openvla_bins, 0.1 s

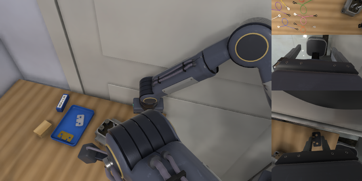R 47 101 840, 1 46 89, 100 -1 0, 29. L 9 212 407, 1 66 75, 38 -70 61, 110. Camera 1512, -1 -66 -75

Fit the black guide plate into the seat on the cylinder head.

128 124 124 128 128 128 49 128 128 128 128 128 128 255
